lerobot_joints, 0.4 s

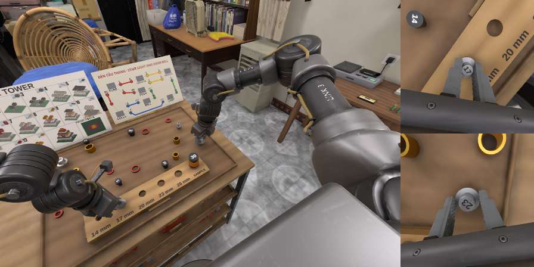R joints 101 36 -121 99 -55 -3 -49, 575 -278 44, 19 7 -98, 34 -94 0, 35. L joints 95 25 -110 125 -58 -17 -55, 438 95 57, 16 -27 -95, -86 -50 0, 16. Torso joints 705. Base. Camera 122 -38 594, 63 -33 -71, -46 -89 0
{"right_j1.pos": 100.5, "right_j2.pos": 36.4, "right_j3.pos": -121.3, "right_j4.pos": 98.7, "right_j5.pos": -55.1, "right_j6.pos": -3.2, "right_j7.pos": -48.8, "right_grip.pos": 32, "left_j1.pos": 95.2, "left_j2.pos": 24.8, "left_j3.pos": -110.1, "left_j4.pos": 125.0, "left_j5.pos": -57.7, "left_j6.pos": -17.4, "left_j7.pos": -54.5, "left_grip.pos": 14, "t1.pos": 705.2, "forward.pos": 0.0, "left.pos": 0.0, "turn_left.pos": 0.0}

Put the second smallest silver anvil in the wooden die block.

{"right_j1.pos": 100.5, "right_j2.pos": 36.4, "right_j3.pos": -121.3, "right_j4.pos": 98.7, "right_j5.pos": -55.1, "right_j6.pos": -3.2, "right_j7.pos": -48.8, "right_grip.pos": 0, "left_j1.pos": 95.2, "left_j2.pos": 24.8, "left_j3.pos": -110.1, "left_j4.pos": 124.9, "left_j5.pos": -57.7, "left_j6.pos": -17.1, "left_j7.pos": -54.6, "left_grip.pos": 24, "t1.pos": 705.1, "forward.pos": -0.1, "left.pos": 0.0, "turn_left.pos": 0.0}
